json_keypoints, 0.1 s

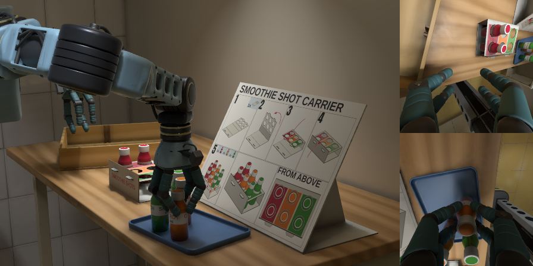R 345 -333 72, 0 0 -100, -100 -1 0, 12, tips 19 -14 131, 19 14 131, -19 15 131, -19 -14 131. L 354 230 145, 1 -47 -88, 1 -88 47, 47, tips 19 31 131, 19 -32 131, -19 -31 132, -19 31 131. Base. Camera -201 -1397 471, 48 85 -21, 87 -49 -3
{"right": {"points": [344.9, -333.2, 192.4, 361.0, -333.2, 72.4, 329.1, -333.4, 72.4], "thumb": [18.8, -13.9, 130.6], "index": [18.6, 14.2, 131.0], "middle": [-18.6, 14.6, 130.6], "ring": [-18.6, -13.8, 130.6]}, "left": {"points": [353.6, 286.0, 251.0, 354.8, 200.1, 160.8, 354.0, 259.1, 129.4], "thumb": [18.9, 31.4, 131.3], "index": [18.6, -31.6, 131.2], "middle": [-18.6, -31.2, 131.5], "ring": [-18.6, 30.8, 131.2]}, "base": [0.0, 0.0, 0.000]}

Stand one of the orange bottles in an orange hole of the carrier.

{"right": {"points": [345.0, -333.2, 195.2, 355.1, -333.2, 75.3, 335.1, -333.4, 75.2], "thumb": [18.6, -7.0, 127.9], "index": [18.6, 1.6, 126.0], "middle": [-18.6, 2.6, 125.5], "ring": [-18.6, -0.3, 125.3]}, "left": {"points": [353.3, 286.0, 251.1, 354.6, 200.0, 161.0, 353.8, 259.0, 129.5], "index": [18.6, -31.3, 131.2], "middle": [-18.6, -31.7, 131.4], "ring": [-18.6, 31.1, 131.3]}}
